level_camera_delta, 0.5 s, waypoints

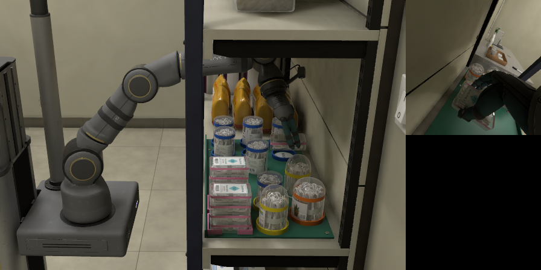R 223 519 1166, 36 93 -4, -9 -1 -100, 49, tips 13 8 105, 18 70 105, 3 71 105. Base. Camera 631, 0 40 92, 100 0 0

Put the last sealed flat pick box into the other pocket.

R406460347498494501486t500513499i500491499m500495499 B500500500
